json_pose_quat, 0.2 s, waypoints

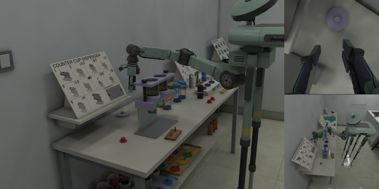R 809 182 188, 8 5 -100, 46 -89 -1, 46. Base. Camera -198 1611 682, 52 -80 -29, -85 -53 -4
{"arm": {"position": [0.809, 0.182, 0.188], "rotation": [0.014, -0.970, -0.239, -0.044], "gripper": 0.046}, "base": [0.000, 0.000, 0.000]}

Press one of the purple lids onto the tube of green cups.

{"arm": {"position": [0.840, 0.188, 0.141], "rotation": [0.006, -0.973, -0.230, -0.028]}}
